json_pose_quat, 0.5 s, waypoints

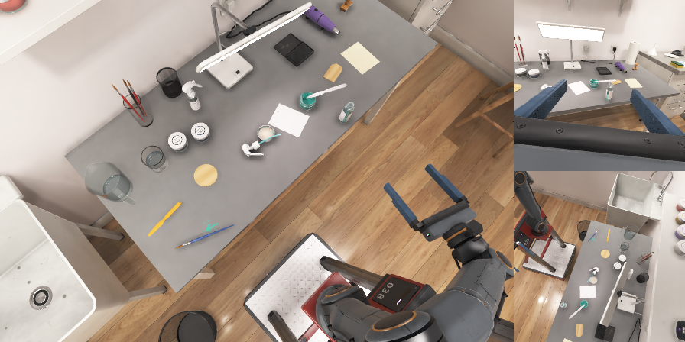R 218 -372 1070, 91 -32 -25, -34 -94 -4, 128. Camera 322 107 1906, 24 -22 -95, -69 -72 -1
{"arm": {"position": [0.218, -0.372, 1.070], "rotation": [0.089, 0.778, -0.148, 0.604], "gripper": 0.128}}

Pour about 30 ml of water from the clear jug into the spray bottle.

{"arm": {"position": [0.232, -0.373, 1.022]}}
